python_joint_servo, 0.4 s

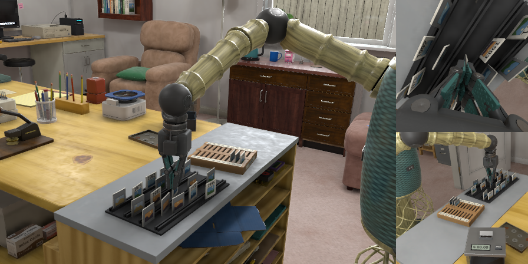R joints 113 1 66 92 114 67 159, 653 247 57, 0 0 -100, -97 -23 0, 2. Torso joints 481. Camera 123 1116 550, 44 -84 -32, -88 -48 3
arm.servo_j([1.971, 0.011, 1.154, 1.607, 1.991, 1.175, 2.768])
arm.gripper.move(0.002)
torso.move(0.481)

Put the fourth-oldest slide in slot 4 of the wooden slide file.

arm.servo_j([2.004, 0.021, 1.181, 1.605, 2.023, 1.209, 2.756])
arm.gripper.move(0.000)
